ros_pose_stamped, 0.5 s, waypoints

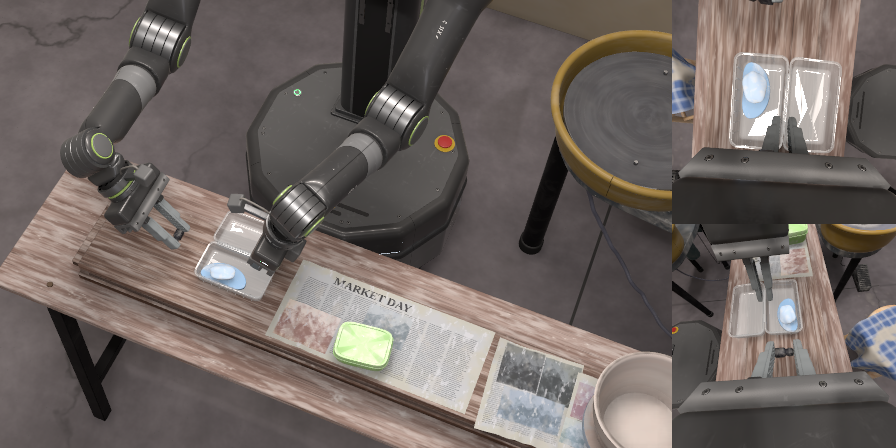R 627 -95 131, 0 67 -74, 100 0 0, 26. L 591 41 86, 0 -34 -94, -100 0 0, 10. Camera 1411 480 1679, -50 -18 -85, -39 92 3
right_pose: {position: {x: 0.6270, y: -0.0950, z: 0.1313}, orientation: {x: -0.659, y: -0.660, z: -0.254, w: 0.254}}
right_gripper: {position: 0.0259}
left_pose: {position: {x: 0.5909, y: 0.0409, z: 0.0856}, orientation: {x: 0.696, y: -0.697, z: 0.125, w: 0.122}}
left_gripper: {position: 0.0105}

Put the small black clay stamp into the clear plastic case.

right_pose: {position: {x: 0.6272, y: -0.0934, z: 0.1313}, orientation: {x: -0.659, y: -0.661, z: -0.254, w: 0.254}}
right_gripper: {position: 0.0003}
left_pose: {position: {x: 0.5924, y: 0.0426, z: 0.0857}, orientation: {x: 0.696, y: -0.697, z: 0.126, w: 0.122}}
left_gripper: {position: 0.0000}
